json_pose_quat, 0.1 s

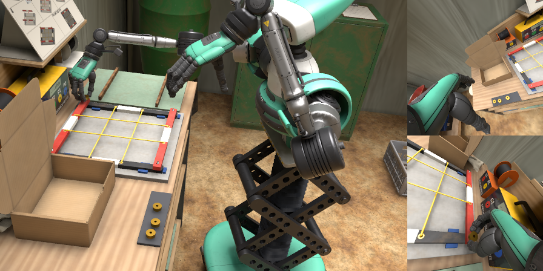R 700 -278 920, 0 0 -100, 65 76 0, 20, tips 14 27 124, 23 62 126, 6 63 125, -10 40 66, -21 39 59. L 413 323 1268, 0 0 -100, -100 0 0, 96, tips 15 12 123, 21 -106 124, 4 -106 125, -13 -107 122, -28 -104 102. Base. Camera 589 1151 1701, -20 -81 -55, -98 18 9
{"right": {"position": [0.700, -0.278, 0.920], "rotation": [0.002, 0.346, 0.938, -0.001], "gripper": 0.020, "thumb": [0.014, 0.027, 0.124], "index": [0.023, 0.062, 0.126], "middle": [0.006, 0.063, 0.125], "ring": [-0.010, 0.040, 0.066], "little": [-0.021, 0.039, 0.059]}, "left": {"position": [0.413, 0.323, 1.268], "rotation": [0.000, 0.707, -0.707, 0.001], "gripper": 0.096, "thumb": [0.015, 0.012, 0.123], "index": [0.021, -0.106, 0.124], "middle": [0.004, -0.106, 0.125], "ring": [-0.013, -0.107, 0.122], "little": [-0.028, -0.104, 0.102]}, "base": [0.000, 0.000, 0.000]}

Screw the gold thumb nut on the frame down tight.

{"right": {"position": [0.699, -0.278, 0.920], "rotation": [0.002, 0.386, 0.923, -0.001], "gripper": 0.001, "thumb": [0.018, 0.059, 0.111], "index": [0.021, 0.048, 0.119], "middle": [0.005, 0.049, 0.118], "ring": [-0.010, 0.040, 0.063], "little": [-0.021, 0.039, 0.057]}}
